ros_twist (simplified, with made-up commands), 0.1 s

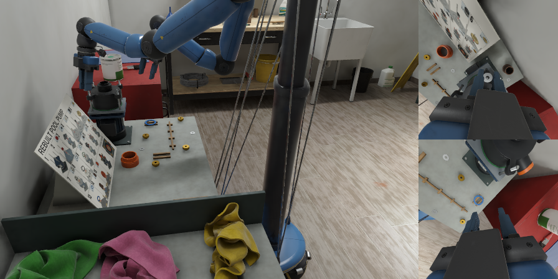R 494 -174 264, 31 4 -95, 92 -27 29, 45. L 680 32 270, 12 21 -97, 88 -47 0, 22. Base. Camera 49 1148 724, 10 -86 -50, -99 -12 1

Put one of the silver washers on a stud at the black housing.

right_twist: {linear: {x: 0.000, y: 0.000, z: 0.000}, angular: {x: 0.00, y: 0.00, z: 0.00}}
right_gripper: {position: 0.045}
left_twist: {linear: {x: -0.012, y: -0.021, z: -0.002}, angular: {x: 0.00, y: 0.00, z: 0.00}}
left_gripper: {position: 0.019}
cmd_vel: {linear: {x: 0.000, y: 0.000}, angular: {z: 0.00}}
